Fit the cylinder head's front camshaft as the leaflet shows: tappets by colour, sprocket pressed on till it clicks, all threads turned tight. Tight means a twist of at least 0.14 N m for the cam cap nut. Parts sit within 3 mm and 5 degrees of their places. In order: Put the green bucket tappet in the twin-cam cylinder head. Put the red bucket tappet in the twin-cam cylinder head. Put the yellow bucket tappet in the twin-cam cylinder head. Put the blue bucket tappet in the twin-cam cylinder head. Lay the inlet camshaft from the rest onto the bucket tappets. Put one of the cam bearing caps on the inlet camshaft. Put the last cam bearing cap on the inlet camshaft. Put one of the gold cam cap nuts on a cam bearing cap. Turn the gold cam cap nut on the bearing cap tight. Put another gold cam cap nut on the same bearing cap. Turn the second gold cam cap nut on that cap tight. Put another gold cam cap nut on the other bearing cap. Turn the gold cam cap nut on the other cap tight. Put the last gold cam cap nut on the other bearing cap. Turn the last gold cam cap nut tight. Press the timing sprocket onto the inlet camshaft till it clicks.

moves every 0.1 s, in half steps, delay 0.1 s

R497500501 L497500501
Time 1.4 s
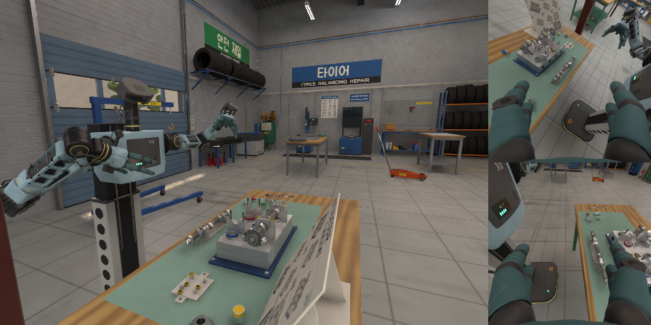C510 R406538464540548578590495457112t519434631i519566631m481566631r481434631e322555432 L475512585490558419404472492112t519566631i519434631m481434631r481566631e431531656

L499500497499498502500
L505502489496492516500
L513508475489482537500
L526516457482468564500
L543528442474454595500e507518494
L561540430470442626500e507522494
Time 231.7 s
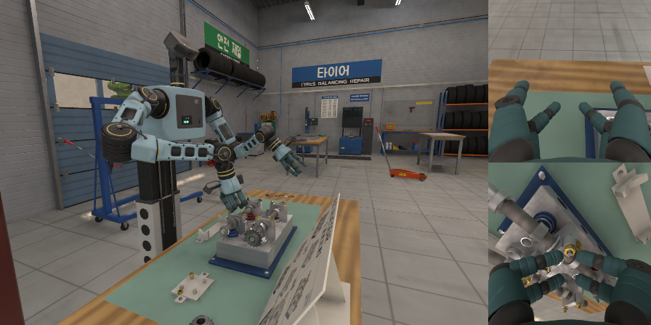C510 R492578458520597512449500586014t519485609i519515609m481515609r481485609e410511425 L560552512566571474461502408112t519566631i519434631m481478632r481523631e486540587

R484500513501392498500
hold
hold
hold
hold
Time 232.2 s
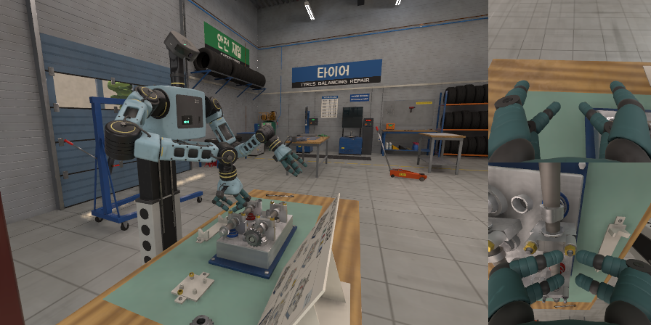C510 R489578460508597523406500534014t519485609i519515609m481515609r481485609e413510425 L560552512565571474461502408112t519566631i519434631m481478632r481523631e486540587

R499498502500500500500
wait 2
R499500502t500505500i500495500m500495500r500505500
hold
R498502504t500505500m500495500r500505500
R499502502500508500500t500505500i500495500m500495500r500505500
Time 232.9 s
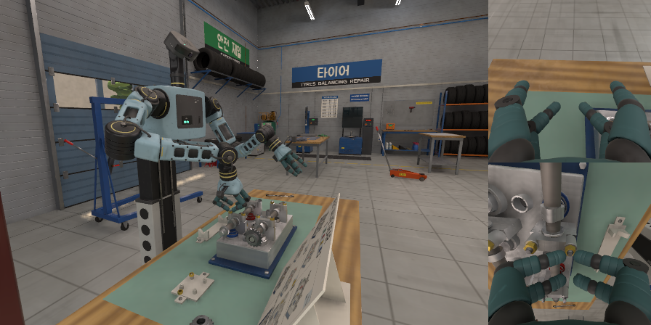C510 R489578460508597523406500533006t519489609i519512609m481512609r481488609e413510425 L560552512565571474461502408112t519566631i519434631m481478632r481523631e486540587

R504502500500544500500t500505500i500495500m500495500r500505500
R511500494500586500500t500499500m500495500r500505500
R513502488500620500500t500501499i500499499m500500499r500501499
R514504486500636500500t500508494i500489491m500491492r500509492
R512502481500640500500t500514488i500481482m500483482r500517482
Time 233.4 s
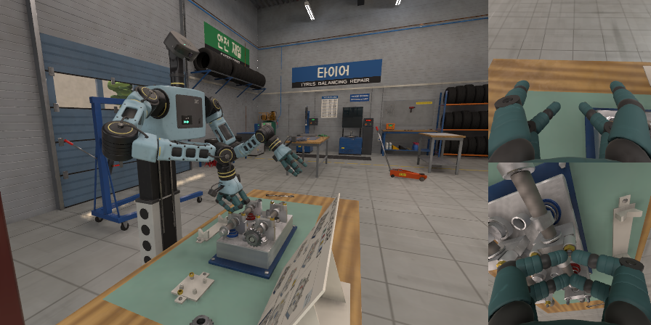C510 R491578459517597516431500572003t519490609i519510609m481507609r481493609e411511425 L560552512565571474461502408112t519566631i519434631m481478632r481523631e486540587

R508502480500642500500t500518483i500476473m500479475r500521475
R502502479501642498500m500480478r500520478e502520512
R498502478501642498500
R493502480501642498500
R489502480500642500500
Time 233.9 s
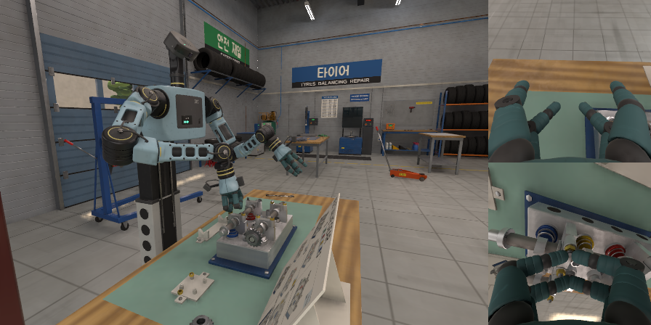C510 R493578454523597495522500598003t519491609i519510609m481504606r481496606e410514427 L560552512565571474461502408112t519566631i519434631m481478632r481523631e486540587

R485502483500642500500
R482502486500644500500
R480502490498644499500
R477502493497644501500
R477502499497642501500
